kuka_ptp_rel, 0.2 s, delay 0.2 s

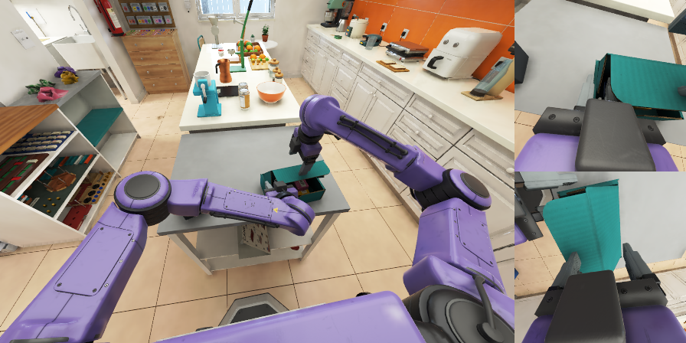R joints 81 53 113 107 -54 -124 -1, 517 -224 1070, 17 1 -99, 98 9 17, 80. L joints 91 -8 74 96 -107 -119 152, 485 -128 996, 87 6 -49, 6 -100 -2, 24. Torso joints 783. Base. Head -10 49. Camera 125 -13 1496, 65 -11 -75, -17 -99 0

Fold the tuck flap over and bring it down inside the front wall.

R: PTP_REL {A1 0.48, A2 -0.15, A3 -0.06, A4 -0.26, A5 0.55, A6 -0.42, A7 0.21}
R: GRIP(80.0)
L: PTP_REL {A1 2.35, A2 6.07, A3 0.06, A4 8.91, A5 3.66, A6 -1.35, A7 2.96}
L: GRIP(59.9)
SET_torso({t1 -3.2})
